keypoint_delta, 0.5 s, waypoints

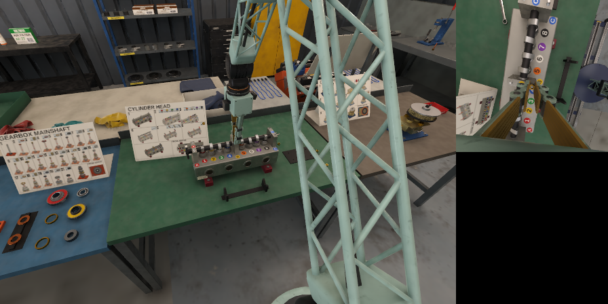R 41 606 741, 0 100 0, 33 0 -95, 12. Base. Head -16 43. Camera 1621, 0 68 73, 100 0 0

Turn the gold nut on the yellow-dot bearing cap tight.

R500500501520500486480500511 B500500500
